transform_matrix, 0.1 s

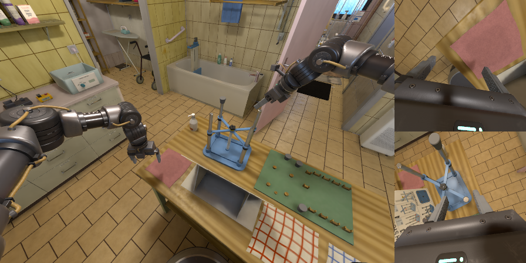R 685 -324 346, 38 34 -86, 67 -75 0, 59. L 562 227 108, 0 0 -100, 0 -100 0, 110. Base. Camera 131 -4 729, 71 -3 -70, -5 -100 0
right matrix: 0.642 0.667 0.379 0.685 0.574 -0.745 0.339 -0.324 0.508 0.000 -0.861 0.346; gripper: 0.059
left matrix: 1.000 0.000 -0.001 0.562 0.000 -1.000 0.000 0.227 -0.001 0.000 -1.000 0.108; gripper: 0.110
base: 0.000 0.000 0.000

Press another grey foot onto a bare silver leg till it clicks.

right matrix: 0.720 0.592 0.362 0.658 0.520 -0.806 0.282 -0.375 0.459 -0.015 -0.888 0.318
left matrix: 1.000 0.000 -0.001 0.563 0.000 -1.000 0.000 0.227 -0.001 0.000 -1.000 0.107
